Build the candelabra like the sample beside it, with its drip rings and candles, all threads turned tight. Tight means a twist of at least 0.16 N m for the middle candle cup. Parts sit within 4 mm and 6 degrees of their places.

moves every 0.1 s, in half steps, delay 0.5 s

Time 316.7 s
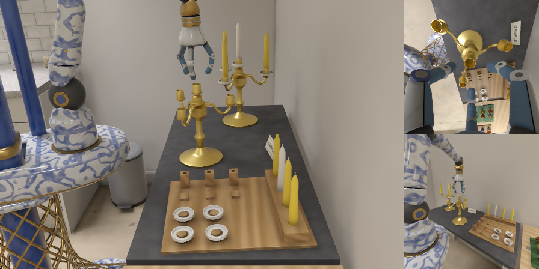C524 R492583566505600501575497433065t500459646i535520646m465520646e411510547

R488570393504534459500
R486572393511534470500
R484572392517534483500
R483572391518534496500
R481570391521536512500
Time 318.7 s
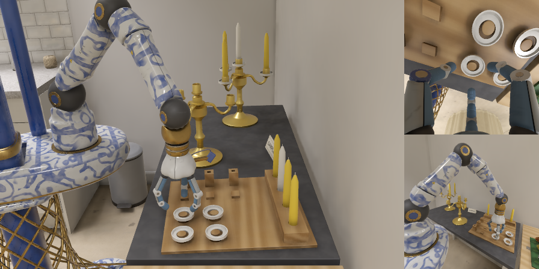C524 R479650473499600501483501401066t500459646i536521646m464520646e441530518

hold
R504512500497498497500
R509524499t500504500i495497500m505498500
R509532499497498497500t500502500i499499500m501500500
R504530500t500505500i496498500m504498500
R500518500t500505500i496498500m504498500
hold
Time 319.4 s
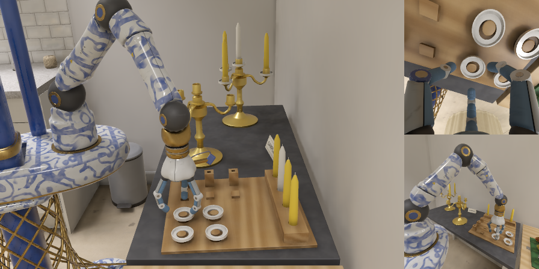C524 R479650473500600500483500401066t500459646i536521646m464520646e441531518

Rt500505500i496498500m504498500
Rt500501500i496498500m500500501
Rt500499500i499499500m499500500
Rt500504499i496497499m505497499
Rt500509498i491494497m511493497
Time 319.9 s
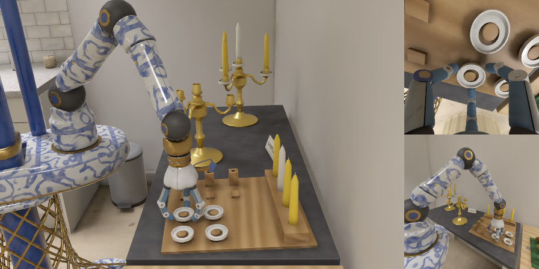C524 R481657473502600498484499401056t500464646i531518646m469518646e444534516

Rt500512496i486492495m515491495
hold
Rt500511497
R500496500t500510497
R501478503
R504456512
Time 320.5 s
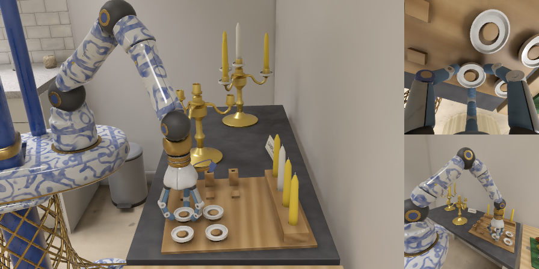C524 R481657473502600498484499401051t500467646i529516646m471517646e444534516

R515440540499496502500
R529432566501492503500
R536428586501486503500
R540428594501482503500
R541430598501476503500
